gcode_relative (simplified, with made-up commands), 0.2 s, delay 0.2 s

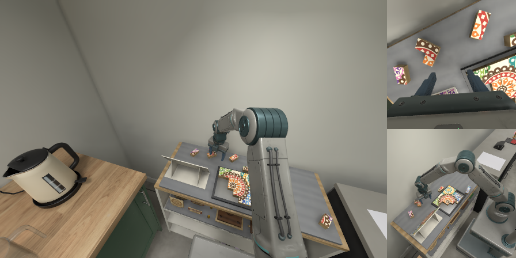R 594 197 893, 0 -1 -100, -35 -94 1, 71. Base. Camera 6 174 1556, 75 22 -62, 28 -96 0

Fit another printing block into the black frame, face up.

G91 G1 X18.0 Y12.1 Z-2.2 A0.0 B0.1 C19.1 S71.9
